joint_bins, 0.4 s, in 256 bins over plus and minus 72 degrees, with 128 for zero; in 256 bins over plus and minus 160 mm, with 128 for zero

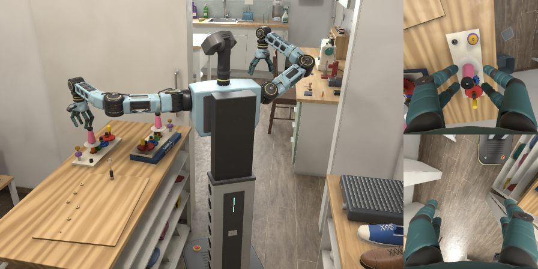R joints 139 67 -106 102 -64 115 128, 392 -329 397, 0 0 -100, 0 100 0, 112, tips 19 -66 131, 19 66 131, -19 66 131, -19 -66 131. L joints 80 97 -73 67 -91 97 23, 314 687 204, 0 -1 -100, 61 80 0, 42, tips 18 29 131, 19 -29 131, -19 -28 131, -19 28 131. Torso joints 753. Base. Camera -1524 480 979, 88 -21 -43, -23 -97 -1

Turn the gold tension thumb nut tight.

128 128 128 128 128 128 128 255 128 128 128 128 128 128 128 128 128 128 128 128 124 124 131 116 126 126 187 96 128 128 128 128 128 128 128 128 128 128 128 128 128 128 128 128
